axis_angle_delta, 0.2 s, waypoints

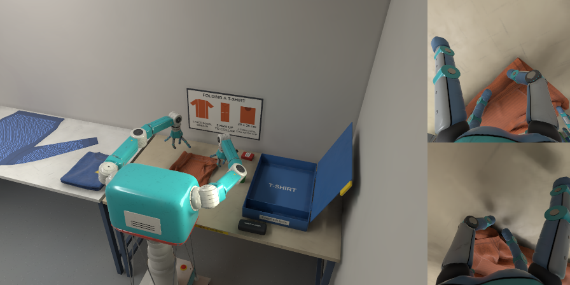R 610 -184 22, 5 8 -100, -93 37 -1, 21, tips 0 -17 123, 96 0 108, 0 17 123, -94 0 111. L 633 136 95, 0 0 -100, 99 -13 0, 42, tips 0 28 123, 93 0 111, 0 -28 123, -96 0 108. Base. Camera -1098 -682 1456, 78 25 -58, 30 -95 -1

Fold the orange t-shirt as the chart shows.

right position: -0.1 0.0 0.1; rotation: -0.24 0.07 0.97 0.2; gripper: 2.1; thumb: 0.0 0.0 -0.1; index: -0.1 0.0 0.1; middle: 0.0 0.0 0.0; ring: -0.2 0.0 -0.2
left position: 0.0 0.0 0.0; rotation: -0.07 -0.47 -0.88 0.5; gripper: 4.3; index: 0.4 0.0 -0.4; middle: 0.0 0.0 0.0; ring: 0.0 0.0 0.0
base: 0.1 0.0 0.0
